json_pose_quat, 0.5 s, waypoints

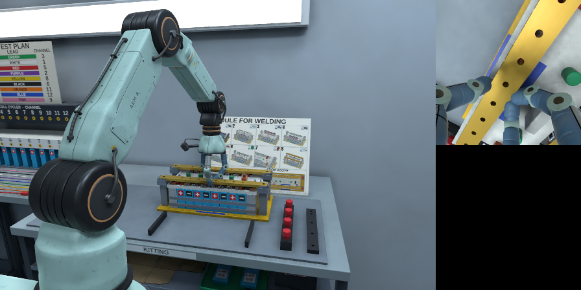R 481 -94 121, -14 -2 -99, 99 -1 -14, 17, tips 0 -29 146, 5 8 142, -5 8 142. Base. Camera -453 -362 526, 93 24 -28, 25 -97 -3
{"arm": {"position": [0.481, -0.094, 0.121], "rotation": [0.042, -0.708, -0.703, 0.056], "gripper": 0.017, "thumb": [0.000, -0.029, 0.146], "index": [0.005, 0.008, 0.142], "middle": [-0.005, 0.008, 0.142]}, "base": [0.000, 0.000, 0.000]}

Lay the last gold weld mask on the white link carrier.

{"arm": {"rotation": [0.043, -0.708, -0.702, 0.057], "gripper": 0.052, "thumb": [0.000, -0.030, 0.146], "index": [0.032, 0.019, 0.147], "middle": [-0.032, 0.019, 0.147]}}
